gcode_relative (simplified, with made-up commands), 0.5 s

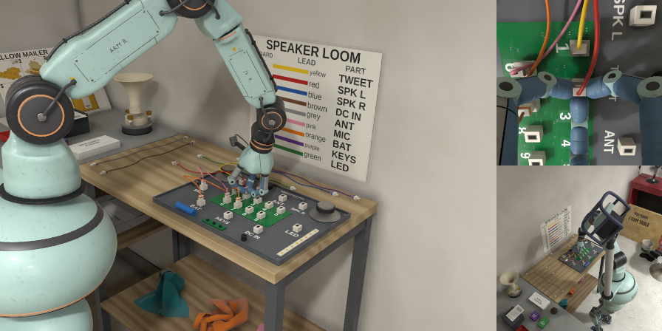R 462 -121 26, 0 29 -96, 86 -48 -15, 6, tips 0 -13 133, 12 7 133, -4 3 127. Base. Camera -413 -900 603, 69 61 -39, 67 -74 2

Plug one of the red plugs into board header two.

G91 G1 X-0.3 Y-0.4 Z-2.1 A0.0 B0.0 C0.0 S0.0
M100 (thumb) 0.0 0.6 -1.0
M100 (index) -0.8 -1.0 -1.1
M100 (middle) -0.4 0.1 2.0
